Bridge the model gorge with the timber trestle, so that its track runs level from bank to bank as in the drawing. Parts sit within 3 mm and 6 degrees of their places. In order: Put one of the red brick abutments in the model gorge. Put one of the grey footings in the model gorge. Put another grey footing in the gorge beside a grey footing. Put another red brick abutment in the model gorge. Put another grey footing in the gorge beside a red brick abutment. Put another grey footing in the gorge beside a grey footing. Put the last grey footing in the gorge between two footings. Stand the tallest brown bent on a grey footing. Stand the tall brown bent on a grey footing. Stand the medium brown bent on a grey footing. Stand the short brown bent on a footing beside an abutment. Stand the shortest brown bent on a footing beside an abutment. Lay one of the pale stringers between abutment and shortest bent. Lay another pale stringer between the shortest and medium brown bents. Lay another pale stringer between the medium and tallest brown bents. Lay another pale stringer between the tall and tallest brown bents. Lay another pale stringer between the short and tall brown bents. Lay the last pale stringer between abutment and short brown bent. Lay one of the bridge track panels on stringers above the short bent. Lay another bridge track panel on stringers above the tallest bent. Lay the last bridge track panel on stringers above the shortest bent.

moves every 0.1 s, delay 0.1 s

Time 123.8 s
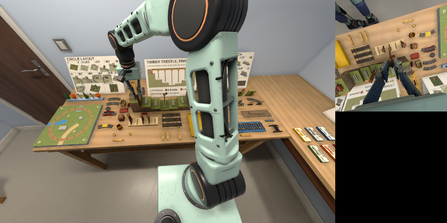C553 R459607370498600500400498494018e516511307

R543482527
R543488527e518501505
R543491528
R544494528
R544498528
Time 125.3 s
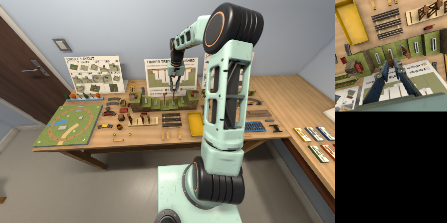C553 R510631402497600500400497494018e534523326

R500509500
hold
R500500500
hold
hold
hold
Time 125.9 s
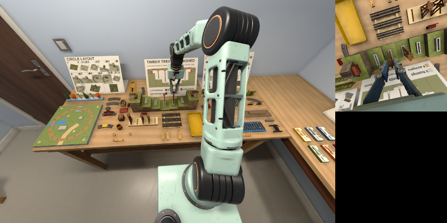C553 R510634402497600501400497494018e534524326

hold
R500501500
R500502500
R500504500
R500505500
R500505500
R500505500
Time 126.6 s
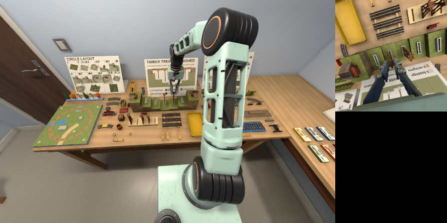C553 R510636402497600500400497494018e534525327

R500506500
R500506500
R500504500
hold
hold
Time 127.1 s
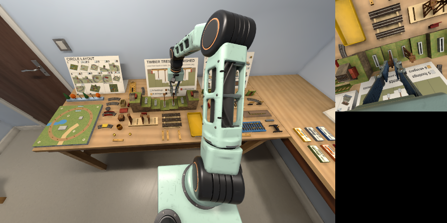C553 R510638402497600501400497494018e534526328

R500501501500500500514
R500501501500500500504
hold
R499500500
R499497500
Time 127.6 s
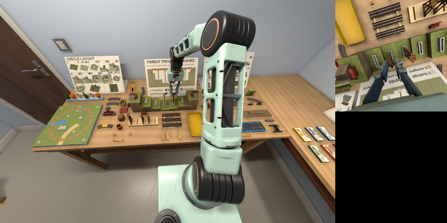C553 R510638402497600501400497494022e534526328

R500487500
R497478498
R484475490e498488489
R469479483500500500507
R460487478
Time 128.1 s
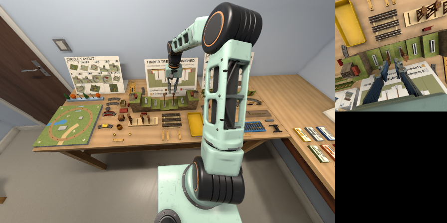C553 R503629398497600501400497494022e532521323

R454493476
R453497475
R453499475499500500500
R454500475
R453500475
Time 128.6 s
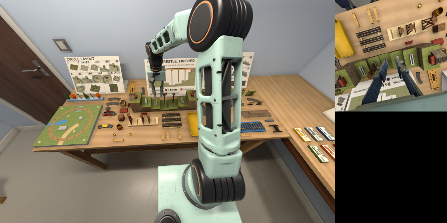C553 R476627383498600500400498494029e521517318

R454500475
R453500474
R454501475
R454502475500500500500
R455503475
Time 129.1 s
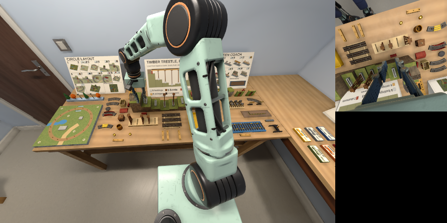C553 R452627371498600500400498495029e509518315

R455504476
R461508479
R469513483
R483515491
R494515497
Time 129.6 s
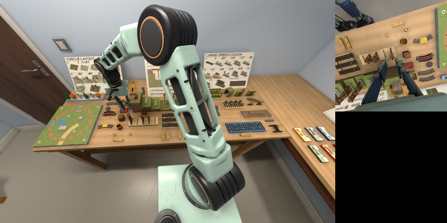C553 R434632360499600500400499495029e498522315

R499509500
hold
R500500499500500500500
hold
hold
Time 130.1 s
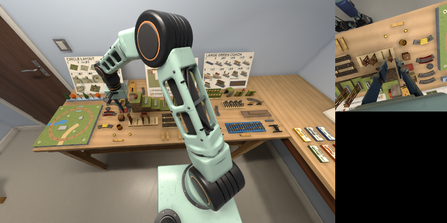C553 R434635360498600500400498495029e498523315

hold
R501505499
R502512498e501504505
R501517498
R500518500
R500517500
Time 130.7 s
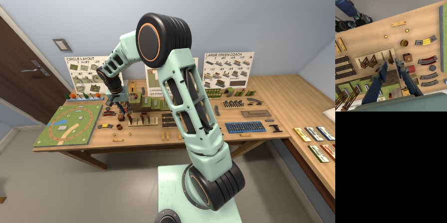C553 R434641360498600500400498495029e497525318

R500515500
R500510500
R500505500
hold
hold
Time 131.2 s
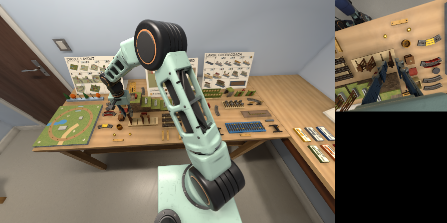C553 R434646360498600500400498495029e496527319

R500500500500500500485
hold
hold
hold
R500499500
R500494500500500500495
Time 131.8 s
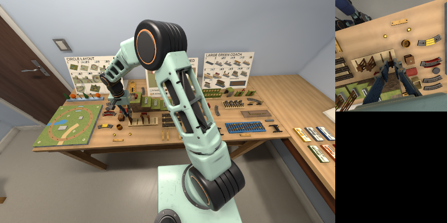C553 R434646360498600500400498495018e496527319

R500489500
R500489500
R500492500
hold
hold
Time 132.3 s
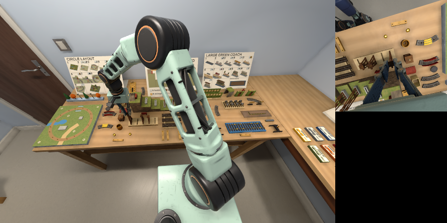C553 R434641360498600500400498495018e497525318

hold
R500488500
R501475501
R505462505
R511455511
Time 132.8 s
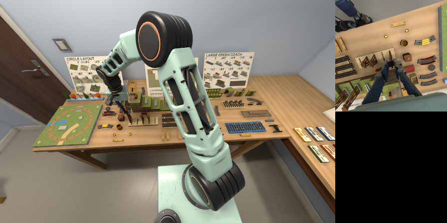C553 R435634360498600500400498494018e500521315

R518455518
R524461524
R530471529
R535479534
R537487537500500500500
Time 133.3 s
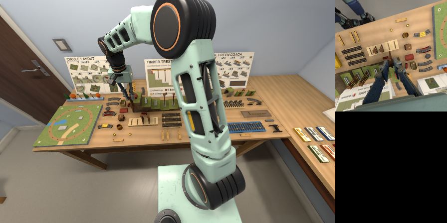C553 R447613373498600500400498494018e509517314

R538494538
R539502538
R537509536
R533520532e514514520
R529531528
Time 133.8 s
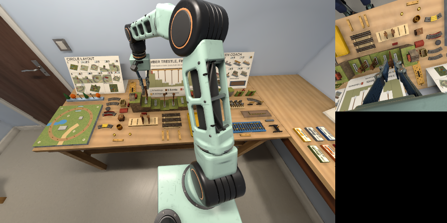C553 R468613393498600500400498495018e517522323

R519538519501500501500
R510539510
R504530504
R501521501
R500510500
